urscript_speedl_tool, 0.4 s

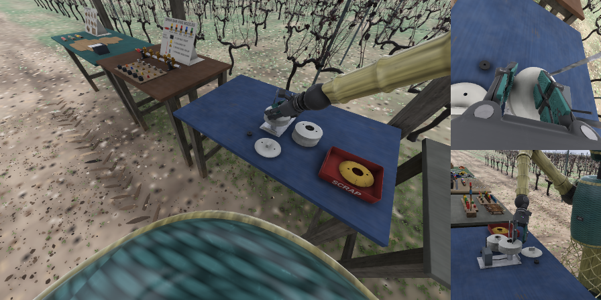R 228 427 606, -36 69 63, 71 -23 66, 43. Base. Camera 557, 0 76 65, 100 0 0

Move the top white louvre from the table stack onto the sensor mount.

speedl(in_tool([0.000, 0.000, 0.000, 0.00, 0.00, 0.00]), a=5)
rq_move(124)
set_base([0.000, 0.000, 0.000])
